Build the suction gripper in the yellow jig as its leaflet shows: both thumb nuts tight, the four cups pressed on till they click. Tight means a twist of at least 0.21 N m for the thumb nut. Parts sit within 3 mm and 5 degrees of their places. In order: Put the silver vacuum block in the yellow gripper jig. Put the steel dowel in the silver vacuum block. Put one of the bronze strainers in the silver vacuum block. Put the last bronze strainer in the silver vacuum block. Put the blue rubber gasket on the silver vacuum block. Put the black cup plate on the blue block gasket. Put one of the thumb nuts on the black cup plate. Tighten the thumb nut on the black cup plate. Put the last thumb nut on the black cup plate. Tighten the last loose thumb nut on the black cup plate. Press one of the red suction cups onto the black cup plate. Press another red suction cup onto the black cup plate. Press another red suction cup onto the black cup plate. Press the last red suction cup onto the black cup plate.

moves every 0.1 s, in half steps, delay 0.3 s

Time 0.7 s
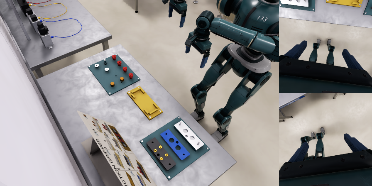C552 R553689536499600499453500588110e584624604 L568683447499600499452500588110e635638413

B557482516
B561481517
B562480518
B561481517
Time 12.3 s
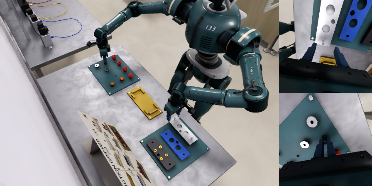C552 R442752516500600500479500598010e491690572 L547743400500600500418500442058e611662370

L537506459
L525504473
L512502488500500498500
L504502496
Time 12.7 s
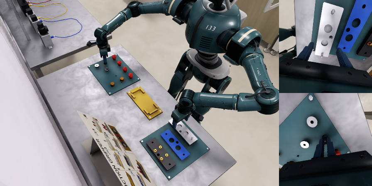C552 R442752516500600500479500598010e491690572 L555744391499600500418499442070e623663369

hold
hold
L500514502
L498528502
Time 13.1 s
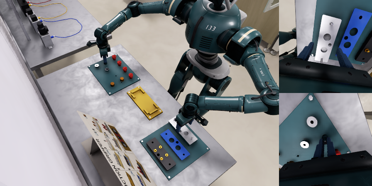C552 R442752516500600500479500598010e491690572 L559745387500600500418500442070e627663369

L498536502e484508500
L498538502e486510498
L500532500e490510500
L500528500
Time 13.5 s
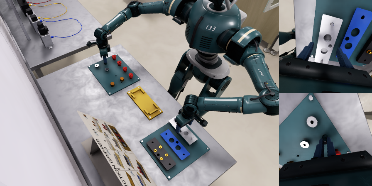C552 R442752516500600500479500598010e491690572 L558748387500600501418500442070e626665369

L500518500
hold
hold
L502498500500500500472
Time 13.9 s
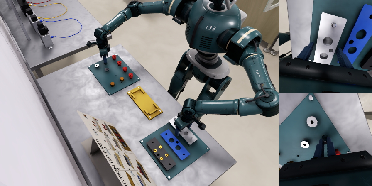C552 R442752516500600500479500598010e491690572 L558755387500600500418500442070e623667369

hold
hold
hold
hold
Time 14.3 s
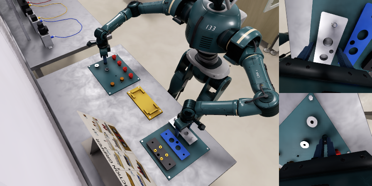C552 R442752516500600500479500598010e491690572 L558756387500600500418500442068e623667369

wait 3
L498482500
L498464502
L490444506
L484436516
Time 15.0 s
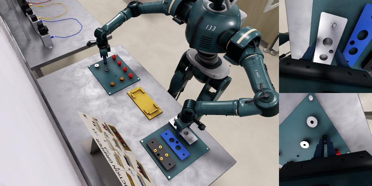C552 R442752516500600500479500598010e491690572 L558756387500600500418500442056e623667369

L469452531
L453478547
L438496564e420496508
L428502576500500502500e402496517
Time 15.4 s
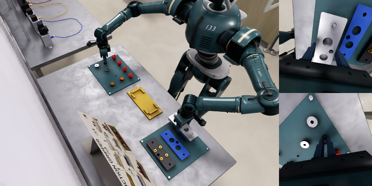C552 R442752516500600500479500598010e491690572 L557746389500600500418500442056e624664369

L422504586
L419504588
L417506588
L417506588
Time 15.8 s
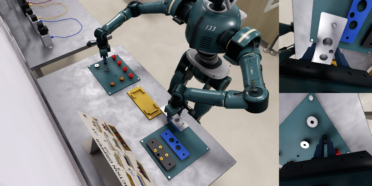C552 R442752516500600500479500598010e491690572 L545744402500600500418500442056e607662371

L417504590e402512561
L419504588e408510569
L426502580
L434502570
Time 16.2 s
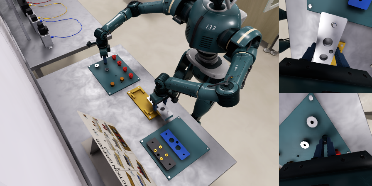C552 R442752516500600500479500598010e491690572 L527746421500600500418500442056e584666380

L451500551
L469500531
L486498512
L496498504
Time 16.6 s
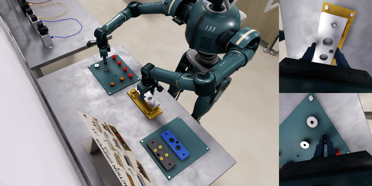C552 R442752516500600500479500598010e491691572 L511748438500600500418500442056e567669395

L500496500
hold
hold
hold
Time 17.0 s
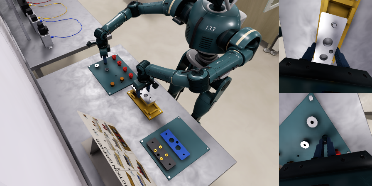C552 R442752516500600500479500598010e491691572 L506748443499600500418499442056e563670399

L500496498
hold
L500496498
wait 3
L502498498
L502498494
L504500490502500500500
L504500490
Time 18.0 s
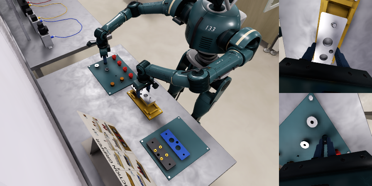C552 R442752516500600500479500598010e491691572 L506748442499600500418499442056e563670399

L504500490
L502500490
L502500490
L504500490
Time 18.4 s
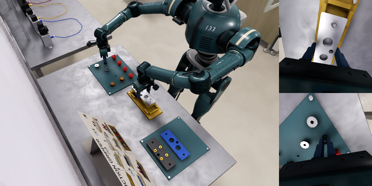C552 R442752516500600500479500598010e491691572 L507749441499600501418500442056e565671398

L504502490
L504502490
L502502490
L502502490
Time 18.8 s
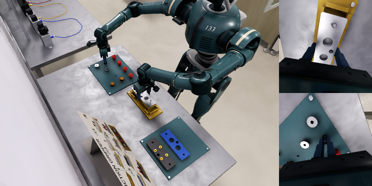C552 R442752516500600500479500598010e491691572 L507750438500600501418500442056e566671396

L502502492
L502502492
L502506496
L502508498
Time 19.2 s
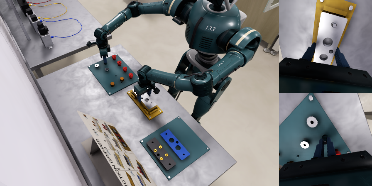C552 R442752516500600500479500598010e491691572 L508751436500600501418500442056e567672395

L500508502
L502510500
L502512498502502500500
L500508498500502500515
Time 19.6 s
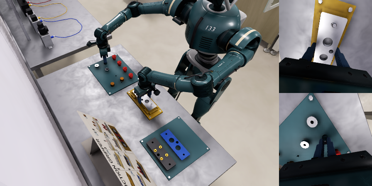C552 R442752516500600500479500598010e491691572 L508752435500600501418500442056e567672395

L500504498500500500510
hold
hold
hold
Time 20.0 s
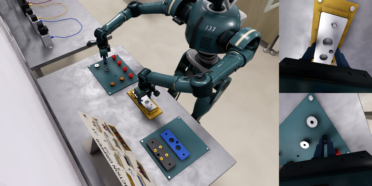C552 R442752516500600500479500598010e491691572 L508755435499600501418500443059e567674395

hold
hold
hold
L500500502
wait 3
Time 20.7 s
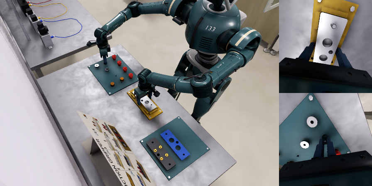C552 R442752516500600500479500598010e491691572 L508755435500600501418500443066e567674395

R500480500 L500482500
R500460500 L500460500
R500438498 L500442498
R504430494 L504436496500494500500
R515438480500498500500 L511448480500472498500
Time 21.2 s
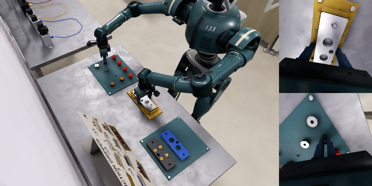C552 R442751516500600500479500598010e491690572 L508754435500600501418500443066e567673395

R531454461500494500500 L521468461500448498500
R544476439500490500500 L530488443500428498500
R556494426500490498500 L538502433500412498500e545486461
R565502412500488498500 L546510423500396498500
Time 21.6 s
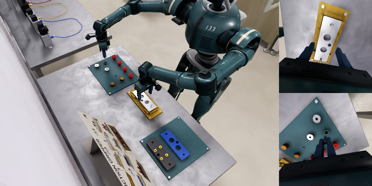C552 R443738514500600500479500598010e490686573 L509742434500600501423500436066e569666392

R573502402500486500500 L548512417498388498503
R577502398500486500500 L549512413498386498500
R577500398500486500500 L549510413498386500500
R577500400500486500500 L550510415500384500500e565496468
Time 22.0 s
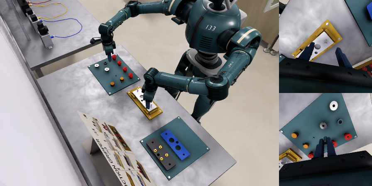C552 R455735498500600500471500596010e488688566 L517741420500600501478501403066e580664383

R575500400498486500500 L550510415500384498500e561492474
R577502398498486498500 L549510413500384498500
R575500398498486498500 L550512415498386498500
R575502400500486500500 L550512415498388498500
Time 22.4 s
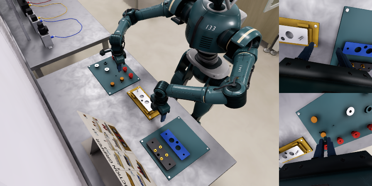C552 R471735476500600500461500592010e485693549 L528743401499600500559501419069e594663375

R575502402500486500500 L548510417500390500500
R571500408498486500500 L542508427500402500500
R562500416498488500500 L536508441498420498503
R548512435498490500500 L525506459498442498500e520496497
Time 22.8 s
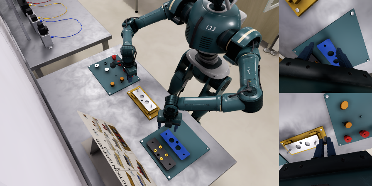C552 R488735454500600500452500588010e486696528 L538746382500600500600500492069e608664371

R537522451500492500500 L515504474500464500500
R521532473 L506500488500482500500
R510534488 L502500496
R502522498498500500500
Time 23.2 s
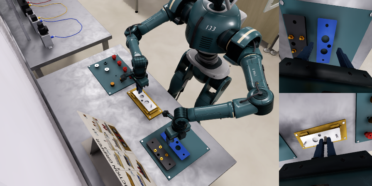C552 R501736437500600500444500583010e491696510 L546747369500600500586500551072e616664369

hold
hold
hold
R500502500
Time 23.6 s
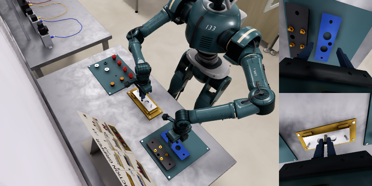C552 R504742433500600500443500582010e494697507 L547747368500600500582500558072e616664369

R500508500
R502512500
R502510500
R502510500
R500512502502500500500
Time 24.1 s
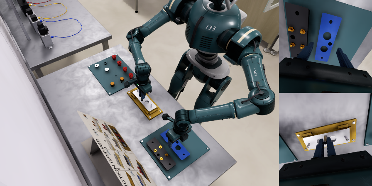C552 R504743433500600500443500582010e494698507 L547747368500600500582500558072e616664369

R500512502
R500512500
R502512500
R500512500
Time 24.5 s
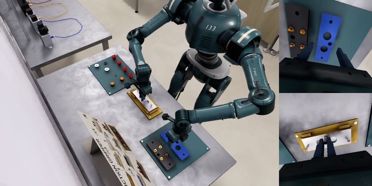C552 R505746433500600500443500582010e494699507 L547747368500600500582500557072e616664369

R500510500500500500514
R500508500500500500508
hold
hold
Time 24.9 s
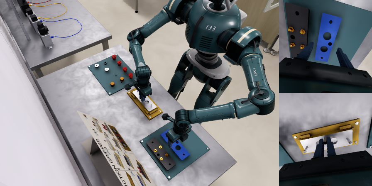C552 R505748433500600501443500582010e495700507 L547747368500600500582500557072e616664369

hold
hold
hold
hold
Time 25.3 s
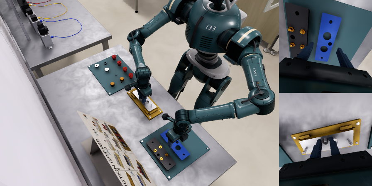C552 R505749433500600501443500582024e495700507 L547747368500600500582500557072e616664369

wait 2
R500480500
R498462502
R486456510500502500500
R471462521500506500505
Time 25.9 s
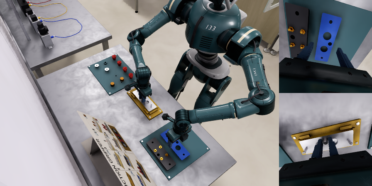C552 R505749433500600501443500582018e495700507 L547747368500600500582500557072e616664369

R451478533500510500500
R437498546500514500509e481502549
R418510560500518500500e480506563
R404516571500522500505
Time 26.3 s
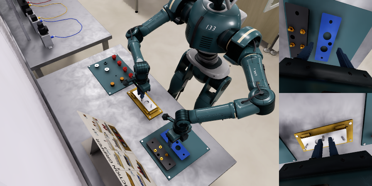C552 R501741435500600500444500583019e492696509 L547747368500600500582500557072e616664369

R396514575500522500500
R396514575500522500504
R404512569500522500500
R416512560502518500500
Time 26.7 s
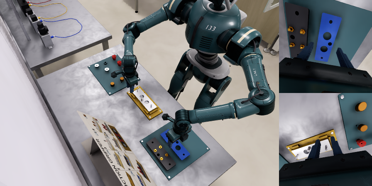C552 R484742448500600500456500590033e488696522 L547747368500600500582500557072e616664369

R437508546502514502500
R459506529500510502500
R480502515
R492502506500500500503
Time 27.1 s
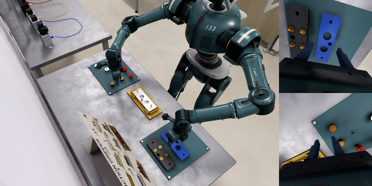C552 R464745462501600500470500595037e485694535 L547747368500600500582500557072e617664369

R500500500
hold
hold
hold
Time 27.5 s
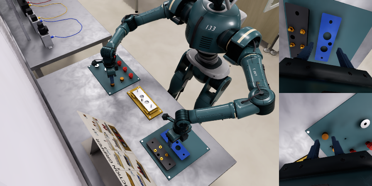C552 R458745467500600500474500597039e485694537 L547747368500600500582500557072e617664369

R500518500
R500534498
R502542498
R502536500
